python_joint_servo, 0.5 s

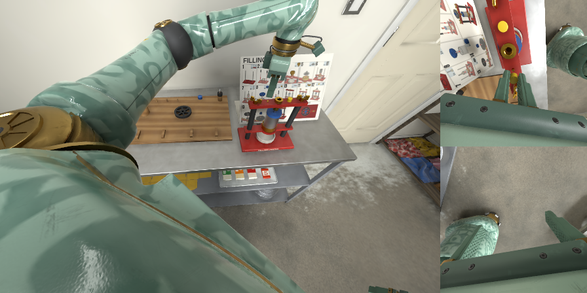R joints 21 68 -48 94 83 -72 43, 352 -449 721, -1 0 -100, 0 -100 0, 110. L joints 97 31 -78 76 132 -127 20, 568 194 1062, 0 0 -100, -94 -34 0, 15. Torso joints 332. Base. Head 40 55. Camera 124 45 1358, 44 37 -82, 64 -77 0
right.servo_j([0.359, 1.179, -0.833, 1.638, 1.442, -1.259, 0.751])
right.gripper.move(0.110)
left.servo_j([1.685, 0.534, -1.358, 1.331, 2.298, -2.210, 0.350])
left.gripper.move(0.015)
torso.move(0.332)
base.move(0.000, 0.000, 0.000)
head.move(0.695, 0.954)

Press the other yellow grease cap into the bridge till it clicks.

right.servo_j([0.358, 1.179, -0.833, 1.638, 1.443, -1.259, 0.751])
left.servo_j([1.668, 0.531, -1.352, 1.333, 2.272, -2.193, 0.337])
left.gripper.move(0.000)
